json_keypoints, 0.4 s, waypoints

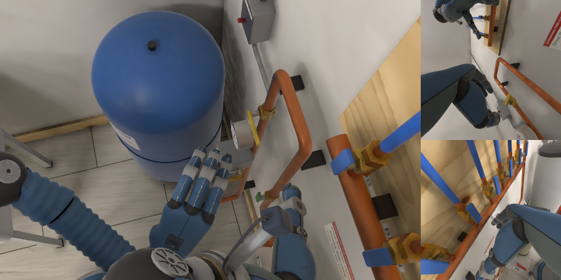R 540 -353 1469, 70 -8 -71, -40 -87 -30, 154, tips 26 -17 196, 37 167 199, 7 168 200, -22 168 194. L 639 -124 1146, 98 15 -12, -14 12 -98, 71, tips 27 -27 198, 36 -124 200, 7 -123 200, -22 -123 194. Camera 429 -232 2066, 27 16 -95, 51 -86 0
{"right": {"points": [455.7, -343.5, 1553.8, 574.5, -278.0, 1494.3, 504.8, -428.4, 1442.8], "thumb": [26.3, -17.3, 196.4], "index": [37.1, 167.0, 198.5], "middle": [7.0, 167.8, 199.6], "ring": [-22.1, 168.4, 193.7]}, "left": {"points": [521.4, -141.9, 1159.8, 633.0, -118.6, 1101.1, 645.4, -129.2, 1190.2], "thumb": [26.8, -26.9, 197.9], "index": [36.5, -123.8, 199.7], "middle": [7.3, -122.9, 199.9], "ring": [-21.8, -123.3, 193.7]}}

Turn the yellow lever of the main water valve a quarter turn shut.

{"right": {"points": [455.6, -343.2, 1553.9, 574.5, -278.0, 1494.3, 504.5, -428.4, 1443.0]}, "left": {"points": [511.6, -134.8, 1157.7, 624.8, -112.0, 1101.9, 634.7, -122.3, 1191.7], "thumb": [26.9, -26.6, 197.9], "index": [36.5, -122.6, 199.8], "middle": [7.4, -123.2, 200.0], "ring": [-21.8, -124.0, 193.6]}}
